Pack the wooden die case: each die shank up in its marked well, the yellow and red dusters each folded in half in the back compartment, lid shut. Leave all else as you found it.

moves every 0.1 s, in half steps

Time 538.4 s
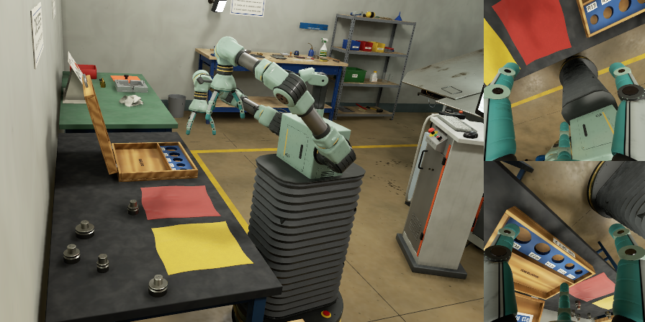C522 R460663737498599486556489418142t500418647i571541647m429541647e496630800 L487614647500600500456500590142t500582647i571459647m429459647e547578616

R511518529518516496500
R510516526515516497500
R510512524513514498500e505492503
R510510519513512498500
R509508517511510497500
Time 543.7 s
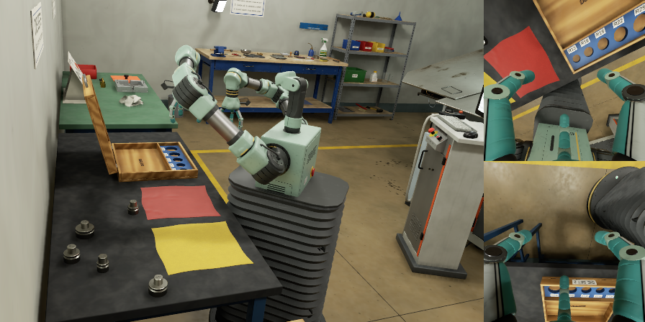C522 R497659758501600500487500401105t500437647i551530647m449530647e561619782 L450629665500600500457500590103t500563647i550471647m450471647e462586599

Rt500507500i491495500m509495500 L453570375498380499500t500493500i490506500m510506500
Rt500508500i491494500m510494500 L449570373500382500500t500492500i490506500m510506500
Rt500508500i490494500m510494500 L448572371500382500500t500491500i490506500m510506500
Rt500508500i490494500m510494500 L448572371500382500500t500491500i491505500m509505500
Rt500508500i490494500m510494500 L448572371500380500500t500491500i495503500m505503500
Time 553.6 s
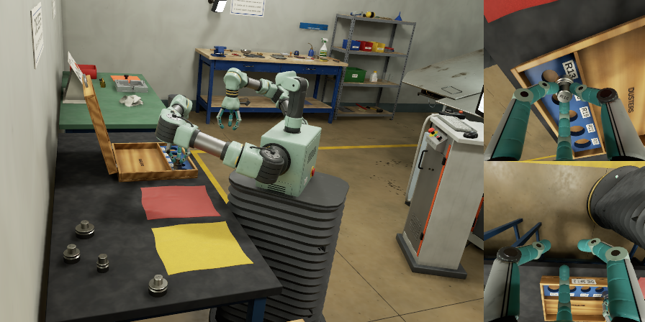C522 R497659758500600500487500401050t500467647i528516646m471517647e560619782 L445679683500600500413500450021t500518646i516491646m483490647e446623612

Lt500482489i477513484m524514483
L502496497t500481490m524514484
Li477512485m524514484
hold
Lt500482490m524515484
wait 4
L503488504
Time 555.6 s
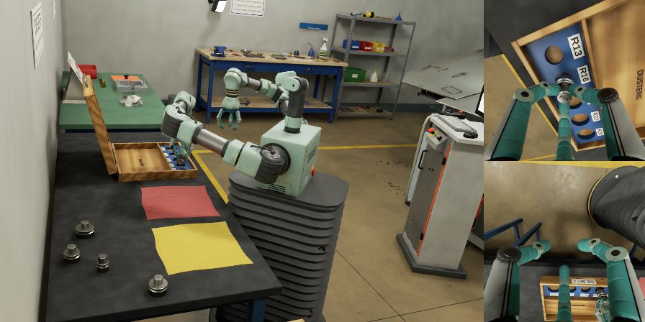C522 R497659758500600500487500401050t500467647i528516646m471517647e560619782 L447678693500600500413500450017t500516644i514492644m485491645e449621623

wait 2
L502500497
L502506497
L502510497
L501512498
L501512498
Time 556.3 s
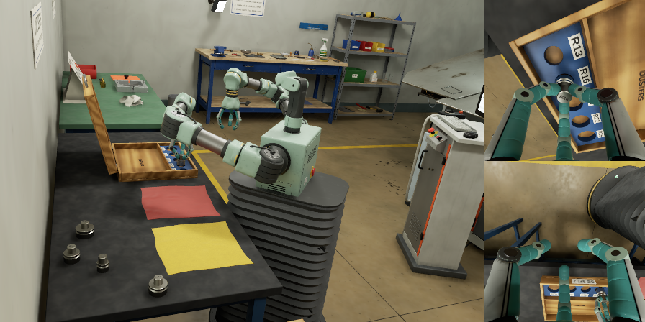C522 R497659758500600500487500401050t500467647i528516646m471517647e560619782 L447680693500600500413500450017t500516644i514492644m485491645e448623623

L501512498
L502512497
L502510497
L502510497
L502506497t500475484m533521472
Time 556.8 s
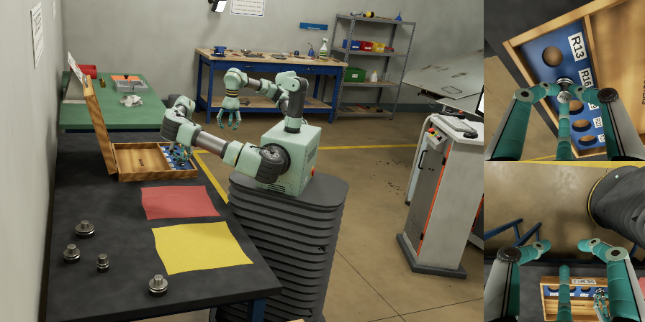C522 R497659758500600500487500401050t500467647i528516646m471517647e560619782 L447683694500600500413500450017t500516644i514492644m485491645e448625623

hold
hold
Lt500477486i471515479m530520476
L502492497t500489494i486507492m515510491
L499470493t500501500i500500501m500500501
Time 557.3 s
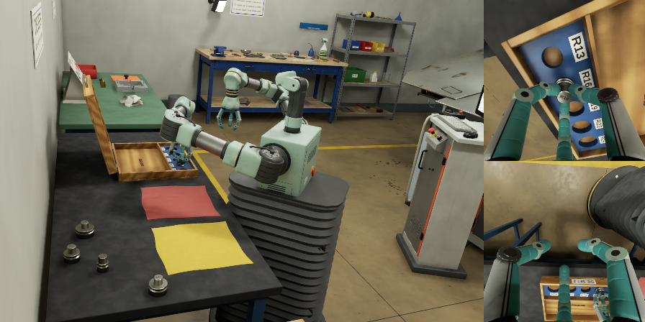C522 R497659758500600500487500401050t500467647i528516646m471517647e560619782 L447683693500600500413500450018t500517645i514492645m484491645e448625623

L497448480500498500500t500502500i501499500m499499500
L490432440500492500500t500502500i502499500m498498500
L484434393498486499500t500503500i503498499m498498499
L475454351498480499500t500511501i510494501m491495500
L470474328497478498500t500518502i517490502m485492501
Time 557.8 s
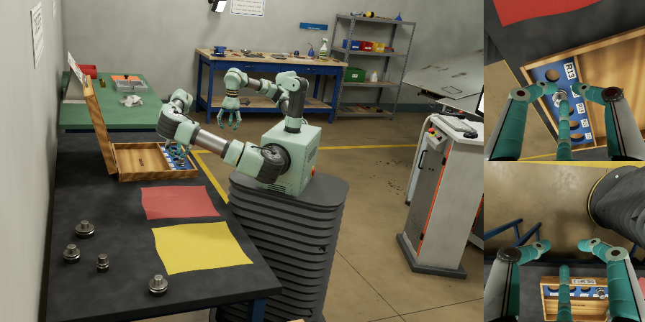C522 R497659758500600500487500401050t500467647i528516646m471517647e560619782 L444672677500600500417500444032t500525645i520489645m479487646e446618610

L470490319497476498500t500516501m486492501
L470498316496476500500t500511501i511494501
L471500317496476500500
L471500317496476500500
L471500317497476498500i501499500
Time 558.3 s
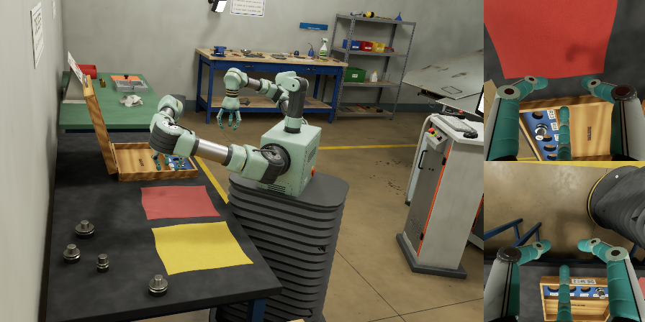C522 R497659758500600500487500401050t500467647i528516646m471517647e560619782 L439672641500600498428499431061t500539647i533481647m467481646e447619576

L470498316497476498500
L470498316497476498500
L470500316496476500500
L470500316496476500500
L469500318496476500500
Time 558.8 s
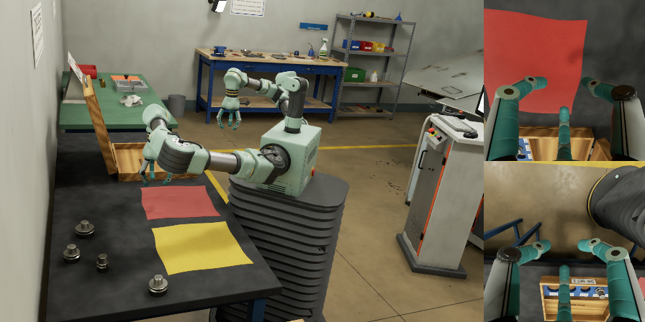C522 R497659758500600500487500401050t500467647i528516646m471517647e560619782 L433673604502600496440498420061t500539647i533481647m467481646e459622545

L469498318497476498500
L470498319497476498500
L469498318497476498500
L469500318497476498500
L469500318494476499500
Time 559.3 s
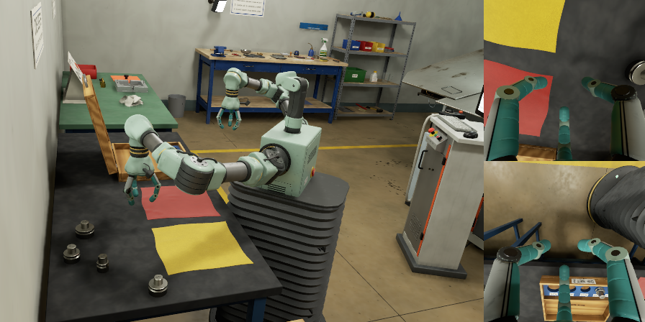C522 R497659757500600500487500401050t500467647i528516646m471517647e560619782 L426673568504600496454498411061t500539647i533481647m467481646e474628526

L469498318494476499500
L469498318494476499500
L469498318497476498500
L469498318497476498500
L469498318496476500500
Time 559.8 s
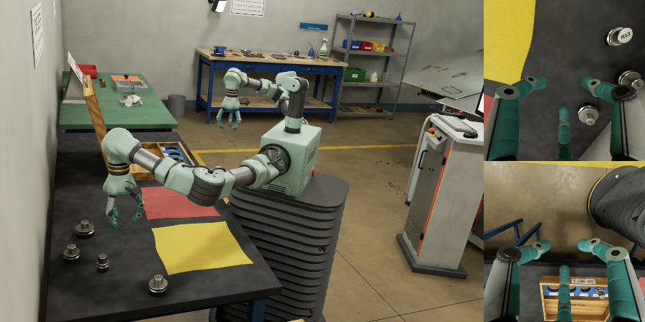C522 R497659757500600500487500401050t500467647i528516646m471517647e560619782 L420673532506600495469497405061t500539647i533481647m467481646e483632519

L471500321494476499500
L472502331494476499500
L481510366494482499500
L488516406496488500500
L493514450
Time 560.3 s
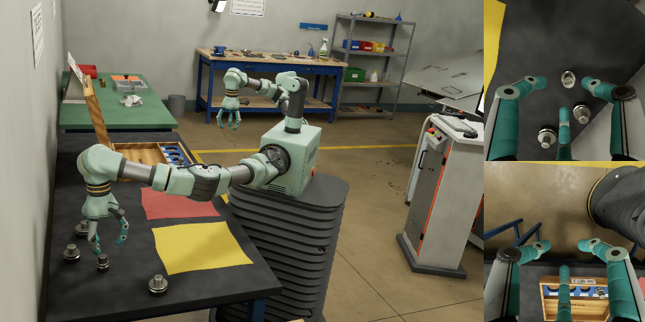C522 R497659757500600500487500401050t500467647i528516646m471517647e560619782 L416676504509599494482496402061t500539647i533481647m467481646e480631521

hold
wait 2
L502496501
hold
L503500502t500491500i493504500m507504500
L503508502t500488500i489506500m510506500
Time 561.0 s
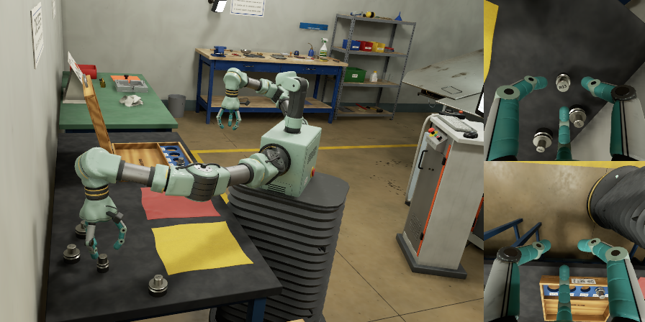C522 R497659757500600500487500401050t500467647i528516646m471517647e560619782 L416677502508599493482495402059t500537647i533481647m468481647e479631522

L505522503t500488500i489506500m510506500
L505534503t500488500i489506500m510506500
L506538501t500488500i489507500m510506500
L506532501t500494500i495503500m505503500
L506522501t500491496i489507494m511506495
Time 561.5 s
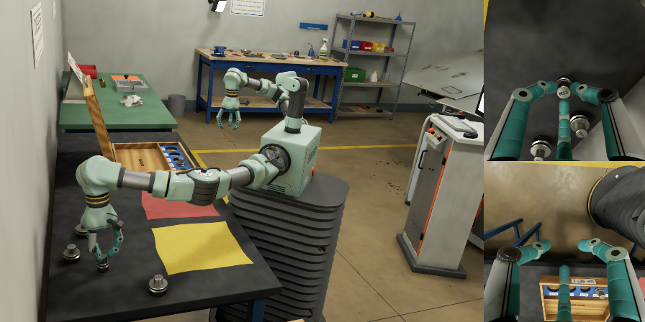C522 R497659757500600500487500401050t500467647i528516646m471517647e560619782 L416684502508599493482495402023t500518647i517490647m482490647e480634521

Lt500497500i499501500m503502500
Lt500494498i492504497m507504497
Lt500484493i480511490m519511490
L503500499t500474484i468518476m531517477
hold
Lt500477486i472516479m528515480
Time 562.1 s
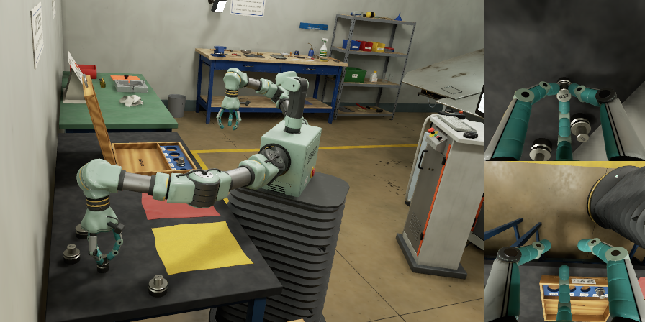C522 R497659757500600500487500401050t500467647i528516646m471517647e560619782 L416685502508599493482495402017t500516646i514491646m485491645e480635520

Lt500479488i473516481m526515482
Li474516481m526514482
hold
L503484502i474515482m526514483
L503462506t500480488
L507440533
L516426575e511474497
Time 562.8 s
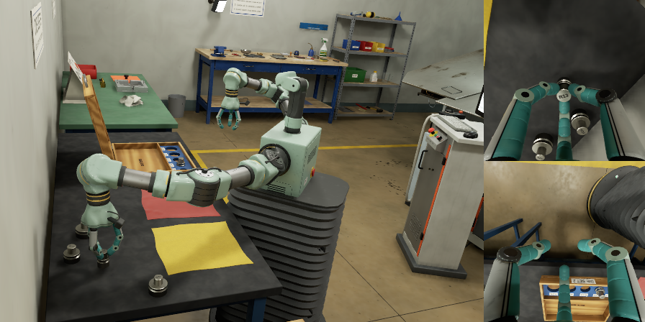C522 R497659757500600500487500401050t500467647i528516646m471517647e560619782 L417680504508599494482495402017t500516646i514491646m485491646e480633520

L527432620
L536448650
L540468666
L540480671
L541486674
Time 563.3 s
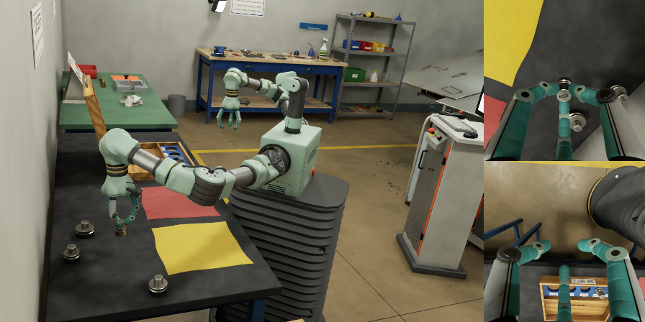C522 R497659757500600500487500401050t500467647i528516646m471517647e560619782 L422673534508599493482494402017t500516646i514491646m485491646e483632519

L543486675
L543486677
L543486677
L542488676e443470553
L542488676
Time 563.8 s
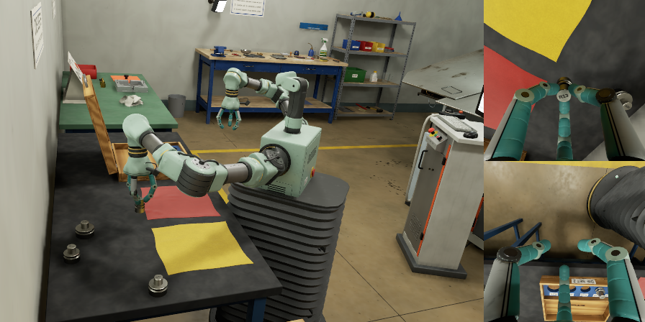C522 R497659757500600500487500401050t500467647i528516646m471517647e560619782 L429670568508599492482494402017t500516645i514491646m485491646e476628525

L540488675
L542488676
L542490676
L542490676
L541490678
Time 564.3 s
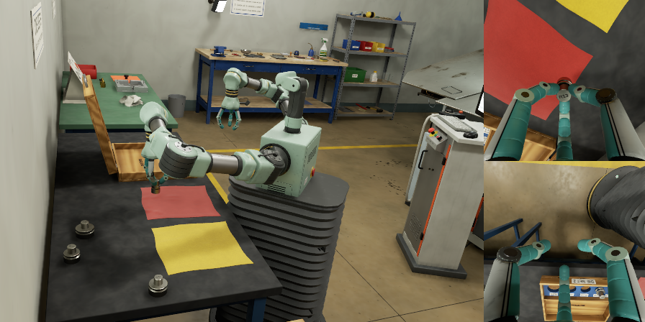C522 R497659758500600500487500401050t500467647i528516646m471517647e560619782 L436669603508599492482494402017t500516645i514491646m485491646e461623542

L541490678i474516481
L541490678
L542488676
L543488675
L541488674
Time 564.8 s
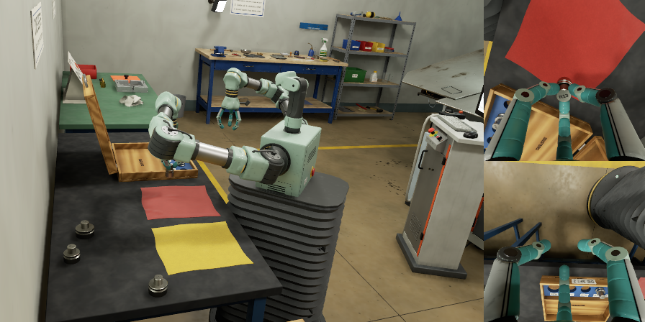C522 R497659758500600500487500401050t500467647i528516646m471517647e560619782 L443667638508599492482494402017t500516645i514491646m485491646e448621570

L541490674
L539490673
L540498666
L538512658
L532528628
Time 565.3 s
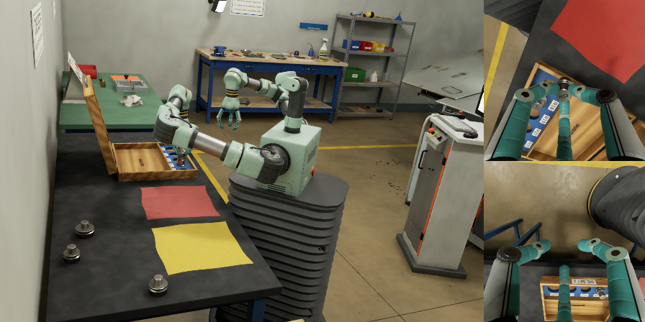C522 R497659758500600500487500401050t500467647i528516646m471517647e560619782 L450667672508599492482494402017t500516645i514492646m485491646e445620604

L522542583
L512542541
hold
hold
hold
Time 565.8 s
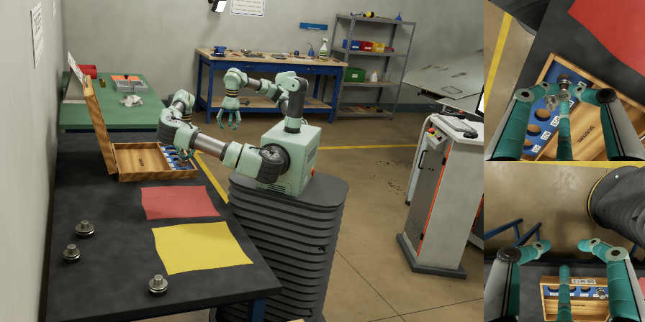C522 R497659758500600500487500401050t500467647i528516646m471517647e560619782 L452674680508599493482495402017t500516645i514492646m485491646e446625615

hold
hold
L502498497
L500502496503500499500
L500506496504500497500
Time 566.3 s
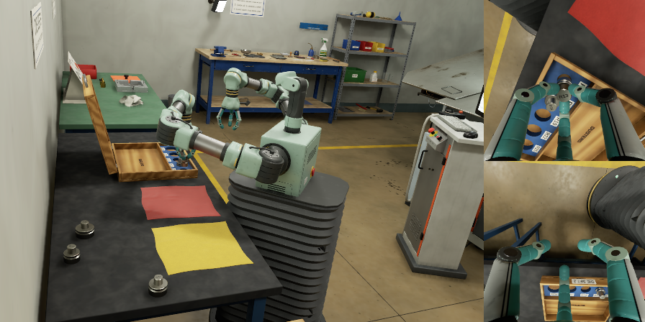C522 R497659758500600500487500401050t500467647i528516646m471517647e560619782 L452674680508599494482495402017t500516645i514492646m485491646e445625614

L499510497505500496500
L499512497505500496500
L499512497506500494500
L499512497i474516481m527513482
L500512496505500496500
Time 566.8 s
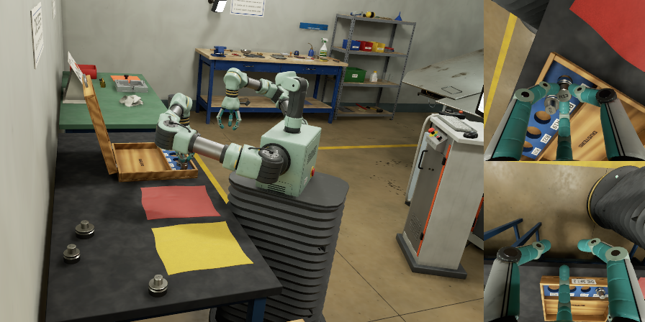C522 R497659758500600500487500401050t500467647i528516646m471517647e560619782 L452677680512599497482499402017t500516645i515492646m485491646e444629613

L502512497
L501510498
L501510498501500498500
L501512498
L502512497
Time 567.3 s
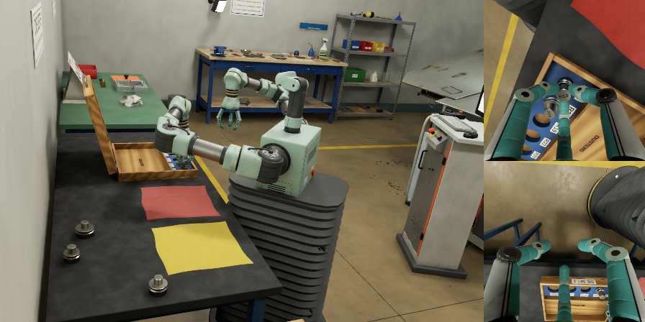C522 R497659758500600500487500401050t500467647i528516646m471517647e560619782 L452680680513599498482500402017t500516645i515492646m485491645e444632612

L502512497
L502512497
L502510497
hold
hold
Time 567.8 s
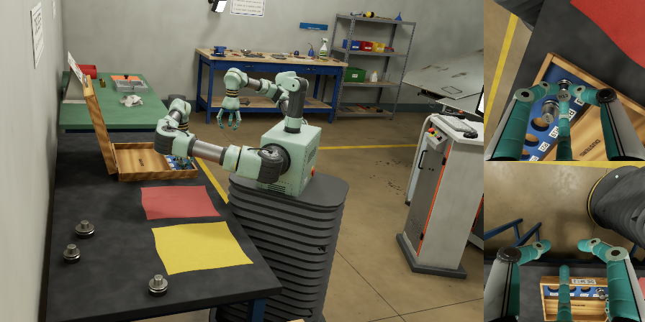C522 R497659758500600500487500401050t500467647i528516646m471517647e560619782 L452683680513599498482500402017t500515645i515492646m485491645e444633612

L501498498t500482490i475515483m524513484
L501494498t500491496i488507494m512506494
L498474495t500501500i500500501m500500501
L494450483t500502500i501499500m499499500
L478434444498500503500t500503500i502499500m498499500
L464432400499500506500t500503500i503498499m497498499
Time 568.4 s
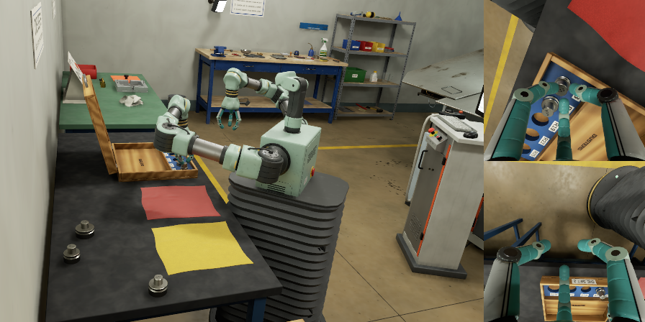C522 R497659758500600500487500401050t500467647i528516646m471517647e560619782 L451677678513599498482500402021t500518646i516491647m484490646e444629610

L451454358496500507500t500512500i510494500m490494500
L444474336496500507500t500513501i511494500m489494501
L440492327496500507500i509495500
L441498326496500507500t500506500
L441500326496500507500
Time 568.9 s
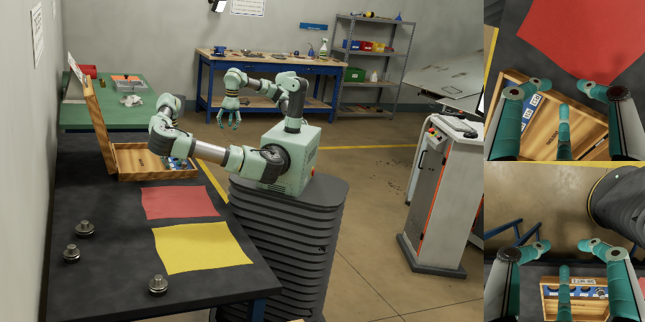C522 R497659758500600500487500401050t500467647i528516646m471517647e560619782 L440672648507600496482497402047t500532647i527484646m473484647e445624581

L442500324495500509500t500501500
L442500324493500508500m499500500
L441500326493502508500
L441500326493502508500
L440500327495500509500
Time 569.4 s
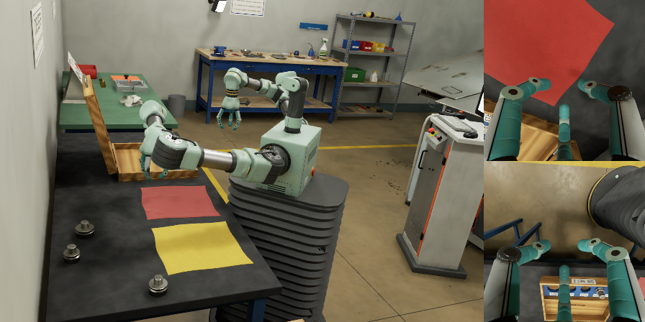C522 R497659758500600500487500401050t500467647i528516646m471517647e560619782 L428672613502600493482493402049t500533647i528484646m472484647e454623553

L443500327495500509500
L443500327495500509500
L443500327495500509500
L441500326495500509500
L441500326495500509500
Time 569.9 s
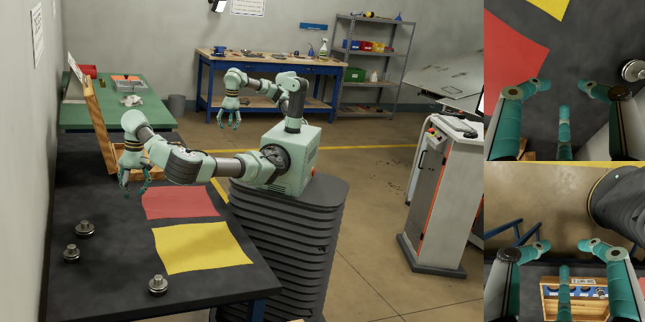C522 R497659758500600500487500401050t500467647i528516646m471517647e560619782 L416673578497599490482490402049t500533647i528484646m472484647e467626534

L441500326493500508500
L442498328493500508500
L442498328493500508500
L442498328495500509500
L442500328494500510500
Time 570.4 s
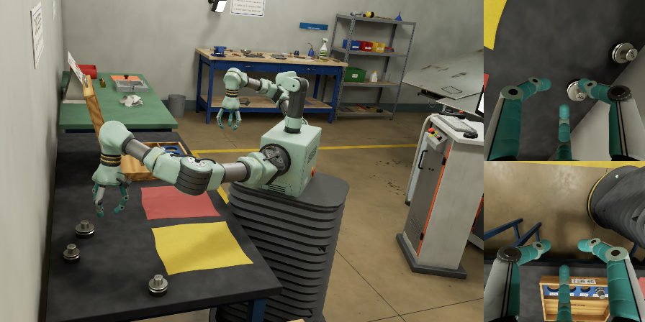C522 R497659757500600500487500401050t500467647i528516646m471517647e560619782 L405673544492599488483486402049t500533647i528484646m472484647e474629526

L443502331494500510500
L446506342494500510500
L454514376
L468520414
L481516455
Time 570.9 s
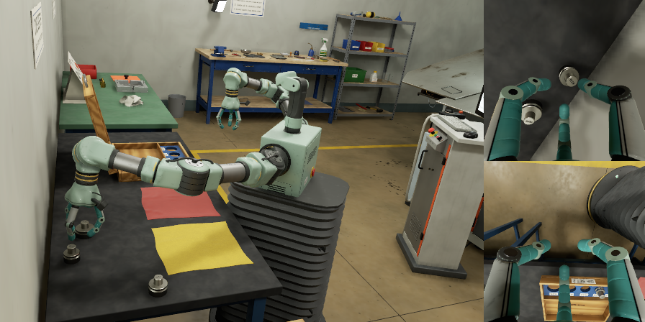C522 R497659757500600500487500401050t500467647i528516646m471517647e560619782 L395676514488598486484484403049t500533647i528484646m472484647e472630528

L492506482496500503500
hold
L502496501
hold
hold
